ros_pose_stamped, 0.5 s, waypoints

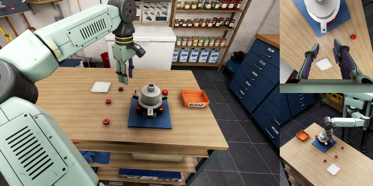R 706 -58 171, 1 0 -100, -69 72 0, 42. Base. Camera 239 -17 474, 75 -16 -65, -21 -98 0
pose: {position: {x: 0.7061, y: -0.0583, z: 0.1707}, orientation: {x: -0.375, y: 0.927, z: -0.001, w: 0.002}}
gripper: {position: 0.0418}
base: {forward: 0.0000, left: 0.0000, turn_left: 0.000}

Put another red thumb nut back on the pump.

pose: {position: {x: 0.7338, y: 0.0308, z: 0.0916}, orientation: {x: -0.748, y: 0.664, z: 0.000, w: 0.000}}
base: {forward: 0.0001, left: 0.0000, turn_left: 0.000}
